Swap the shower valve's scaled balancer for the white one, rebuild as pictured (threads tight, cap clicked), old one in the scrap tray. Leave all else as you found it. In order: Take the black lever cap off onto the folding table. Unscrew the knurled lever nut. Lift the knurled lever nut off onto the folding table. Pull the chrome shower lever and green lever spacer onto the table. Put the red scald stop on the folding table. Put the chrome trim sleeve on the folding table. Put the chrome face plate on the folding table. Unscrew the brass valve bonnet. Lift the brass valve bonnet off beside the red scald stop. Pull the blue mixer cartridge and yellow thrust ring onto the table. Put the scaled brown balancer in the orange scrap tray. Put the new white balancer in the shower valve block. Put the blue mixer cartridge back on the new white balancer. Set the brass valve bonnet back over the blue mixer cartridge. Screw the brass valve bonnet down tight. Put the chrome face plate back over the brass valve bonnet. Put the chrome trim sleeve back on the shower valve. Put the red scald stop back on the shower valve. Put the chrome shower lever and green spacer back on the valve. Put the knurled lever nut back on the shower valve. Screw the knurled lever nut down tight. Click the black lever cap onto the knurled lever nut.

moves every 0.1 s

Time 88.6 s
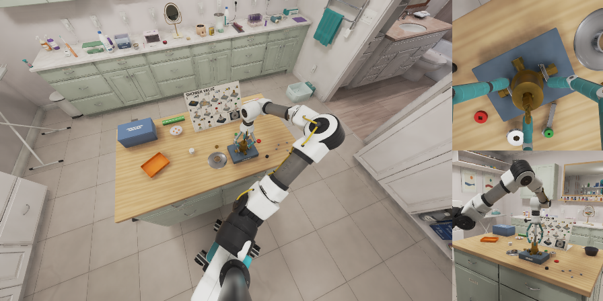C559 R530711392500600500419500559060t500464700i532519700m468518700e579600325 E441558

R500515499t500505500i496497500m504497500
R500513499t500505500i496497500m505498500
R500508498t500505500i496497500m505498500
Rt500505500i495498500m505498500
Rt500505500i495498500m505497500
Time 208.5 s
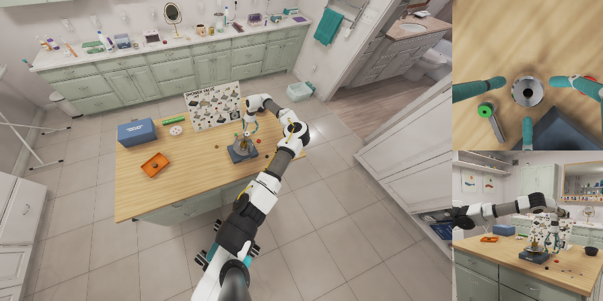C559 R540731430500600500548500412067t500460700i535520700m465520700e576635349 E441558

R501516498t500505500i496497500
R501515498t500506500i496498500m505497500
R500509498i496498500m505497500
Rt500506500i496498500m505497500
R500500498t500506500i496497500m505497500
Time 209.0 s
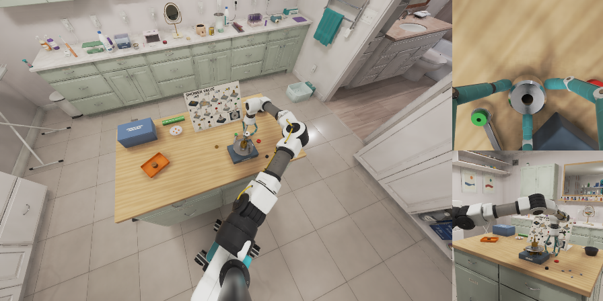C559 R540736429500600500548500412053t500467700i530517700m472516700e576637350 E441558

Rt500506500i496497500m505497500
Rt500500499i495497500m501499500
Rt500504499i496498499m505497498
Rt500511497i488494497m513492496
Rt500518495i481490494m521488493
R500495499t500519495i479488493m523486493
R500490498501500500500
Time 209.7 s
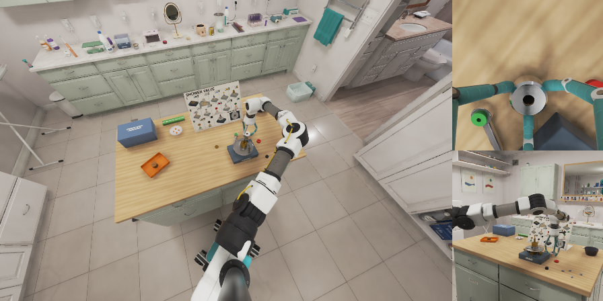C559 R540736430500600500548500412047t500472699i526516699m474516700e576637350 E441558

R500476498501498500500t500516496i479487493
R500462496501495500500
R499445493500493500500e504489493
R498435489500492500500
R496429483500492500500
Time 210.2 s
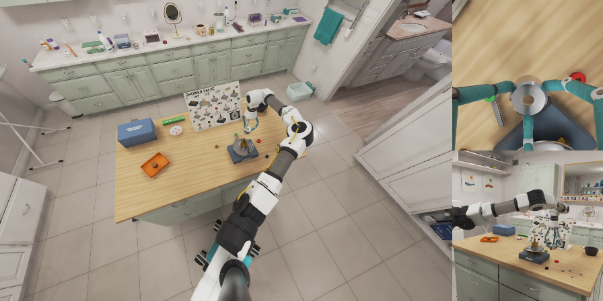C559 R540717428500600500554500416046t500471699i526515699m474516700e578631347 E441558

R495429478500491500500
R492432469500491500500
R490437462499491500500m522484492
R487445453499492500500
R485453446499492500500
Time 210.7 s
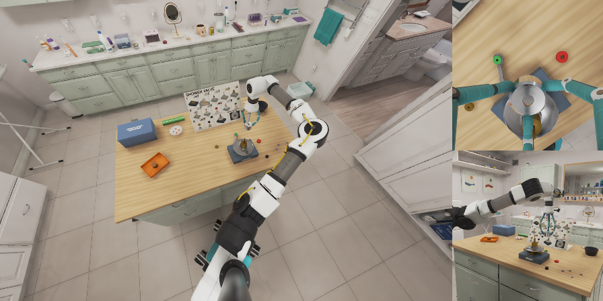C559 R536692414500600501564500424046t500471699i526515699m474516699e582618337 E441558

R484467439499492500500
R483481438500492500500
R486499446499492500500
R490514460499492501500
R494530477499491501500
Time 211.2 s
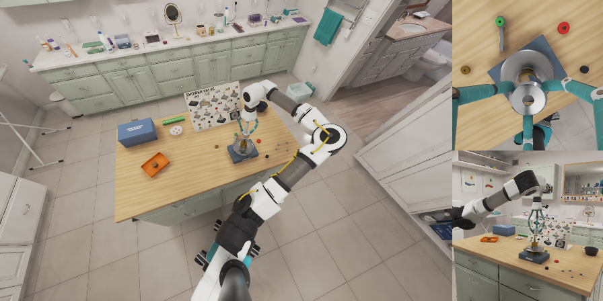C559 R530688393500600501573500432046t500471699i526515699m474516699e589612325 E441558

R498540490499492501500
R499540496499494500500
R500533499
R500519499e502511507
R500508498
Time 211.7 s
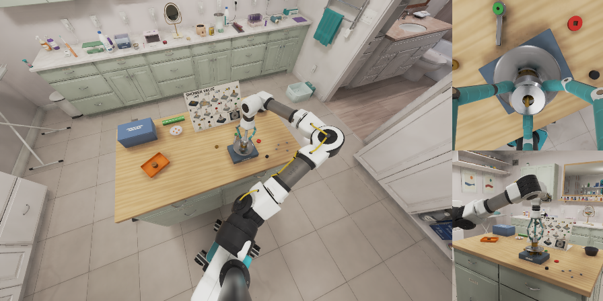C559 R530702392500600500577500437046t500471699i526515699m474516699e590617327 E441558

hold
R500499498
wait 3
R499499499
R499501499499501500500
R499503499
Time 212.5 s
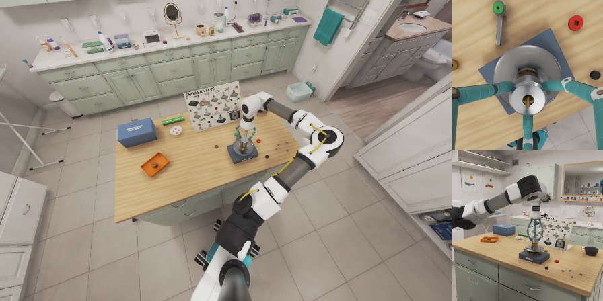C559 R529703392500600500577500436046t500471699i526515699m474516699e590618327 E441558

R499505499
R500506499
R500506499
R500506499
R499506498
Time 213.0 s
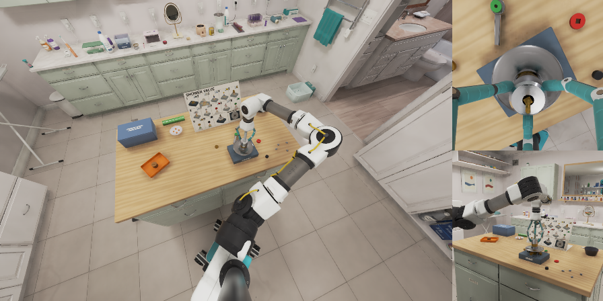C559 R529706392500600499577499436046t500471699i526515699m474516699e590618328 E441558

R499506498
R500505498
R500505498
R500505499
R500505499
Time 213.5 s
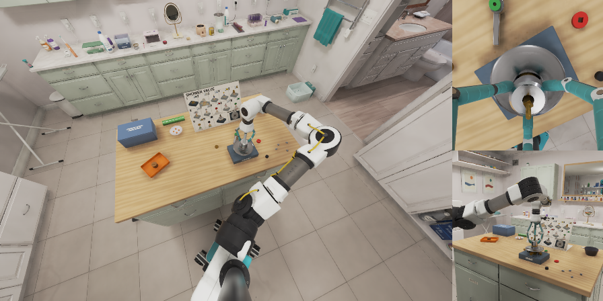C559 R529709392500600499577499436046t500471699i526515699m474516699e590619329 E441558

R500504499
R500503498
R500502498
R500502498
R500502499
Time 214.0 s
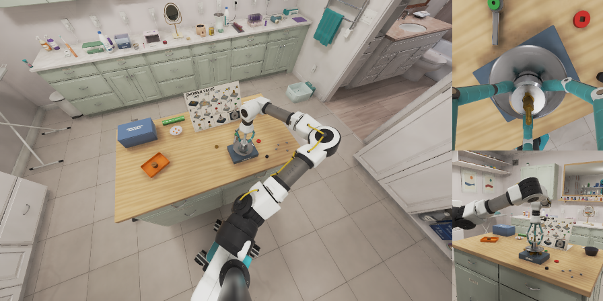C559 R529711392500600499577499436046t500471699i526515699m474516699e590619329 E441558

R500502499
hold
hold
R500500499501499500500t500512498i484490495m516488495
Rt500504500i495497499m506496499
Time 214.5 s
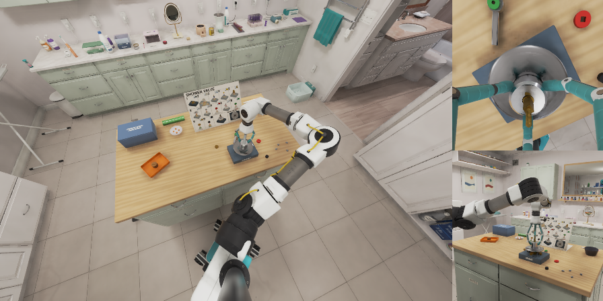C559 R529711392500600499577499436047t500471699i526515699m474515699e590620329 E441558

R500499499500498500500t500499500i501500500m500501500
R500498499500499500500i501501500m499501500
R500493499500500500500t500499499i502501500m499501500
R500485498500501500500t500498500i502501500m498501500
R500472498t500494500i505502500m495502500
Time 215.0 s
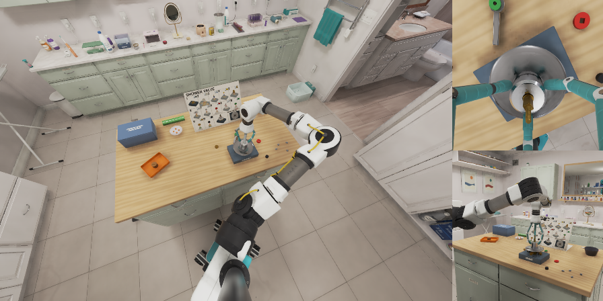C559 R529709392500600499577499437053t500468699i528517699m471517700e590619329 E441558

R500460498500501500500
R500451498t500496500
R501447499
R508455505500497500500t500499501
R518467513500494500500
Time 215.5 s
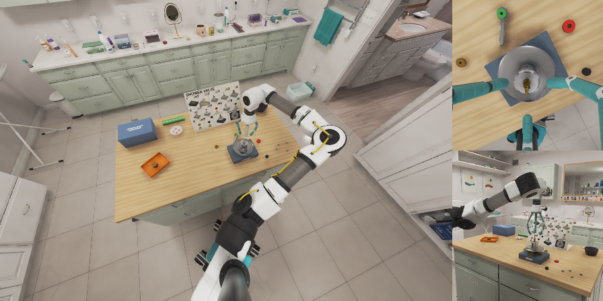C559 R531690393500600499578499437062t500463699i532519699m467519700e590614326 E441558

R532484523500491500500
R542497531500490500500
R547512534501490500500
R547523534501491500500
R544534531501491500500
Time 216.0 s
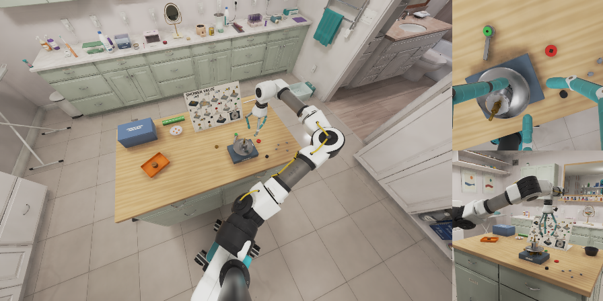C559 R548693406499600499586500448062t500462700i532519699m467519700e591618327 E441558

R539541528501491499500
R533549523501490499500
R527553519501490499500
R521558514501490500500e501529515
R516559511501491500500e500528514
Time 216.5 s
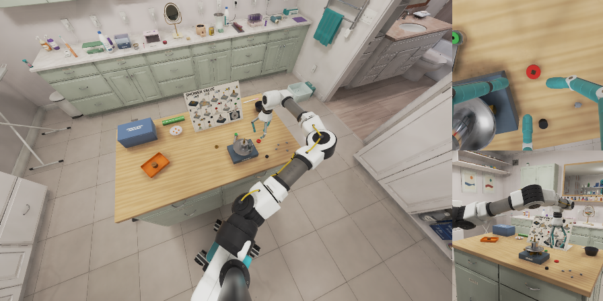C559 R560714415500600499592500461062t500462700i532519699m467519700e592627331 E441558

R510556507501491500500e499526513
R506550504501491499500e498521511
R503539501
R501529499
R500516499501499500500
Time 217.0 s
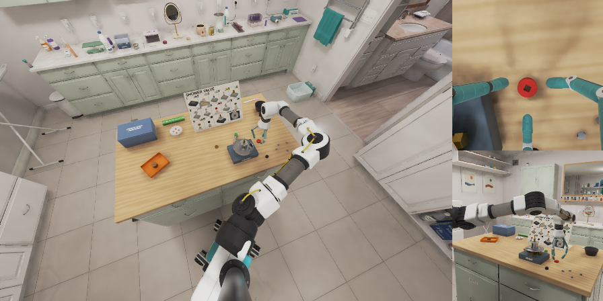C559 R563732416500600500595500469062t500462700i532519699m467519700e592634334 E441558

hold
hold
hold
R500505498t500503500i498499501m503499500
R500511498t500506500i496498501m505498500
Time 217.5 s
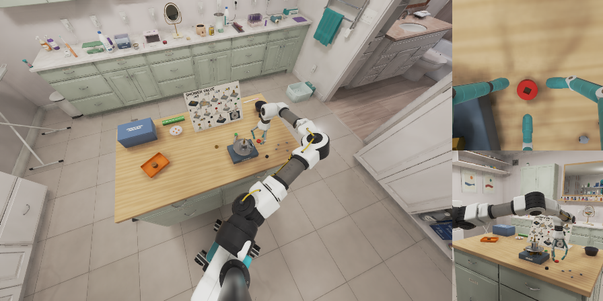C559 R563735416500600500595500470060t500464700i532518700m468518700e592635334 E441558

R500514498i496498500
R499511499t500506500i495497500m504497500
R500506499t500506500i495497500m504497500
Rt500506500m504497500
R500500499t500506500i495497500m505497500
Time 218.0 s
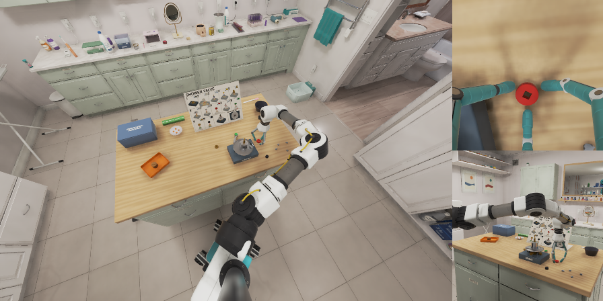C559 R563739416500600500595500470043t500474700i525514700m475514700e592636335 E441558

Rt500506500i495497500m505497500
Rt500506500i495497500m505497500
Rt500506500i495497500m505497500
Rt500506500i495497500m505497500
Rt500502499i498499499m502499499
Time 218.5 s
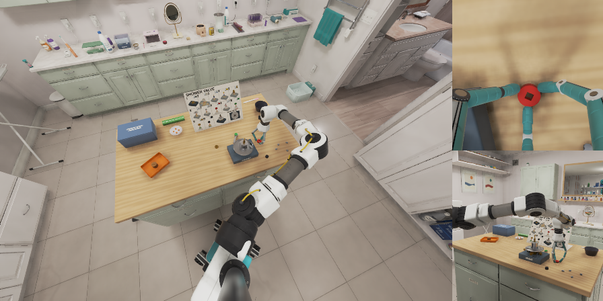C559 R563739417500600500595500470030t500481700i520512700m480512700e592636335 E441558

Rt500506497i491495497m508495497
Rt500511495i485491494m515491494
Rt500515495i481489493m518489493
R499498499
R499496499t500513496
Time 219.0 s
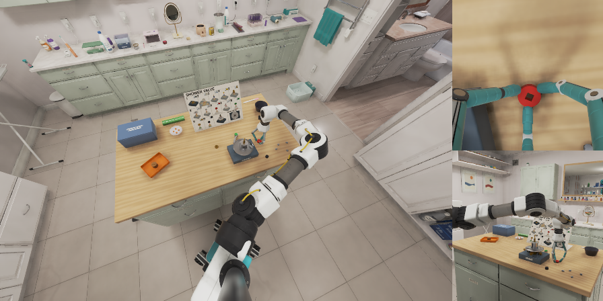C559 R563739416500600500595500470028t500483699i519511699m481511699e592636335 E441558

R499491499500499500500
R500479498500495500500
R499465497500491500500
R497451495500488500500
R493440493500487500500e503490492
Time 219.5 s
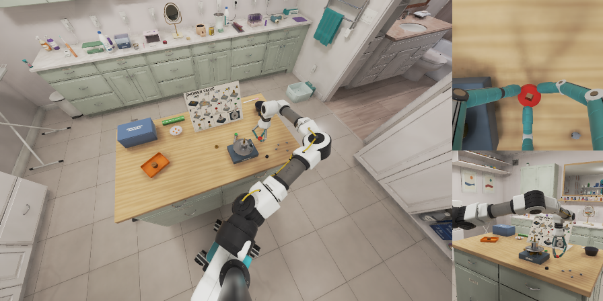C559 R562727416500600500598500479028t500482699i519511699m481511699e592633333 E441558

R489436490500486500500
R485435487500486500500
R480437483500486500500
R474440479499486500500
R467446474499486500500
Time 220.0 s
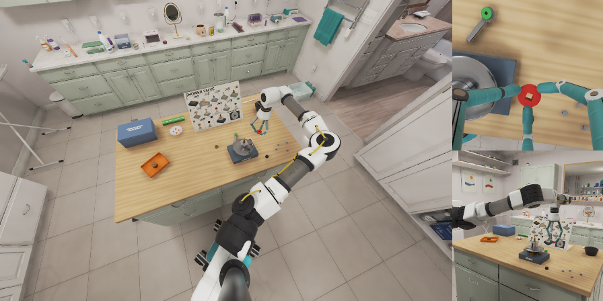C559 R554702410500600501600500500028t500482699i519511699m481511699e593626328 E441558

R462453470499485500500
R456462466500486500500
R453471463500486500500e498497501
R454483464500486500500e498501503
R458494467499487500500
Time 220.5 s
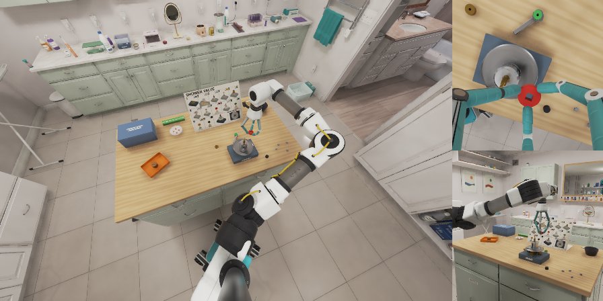C559 R538689398501600501598499518028t500482699i519511699m481511699e593622327 E441558

R469504475499490501500t500512497i481490494m518490494
R479509483499495501500
R489508491
hold
hold
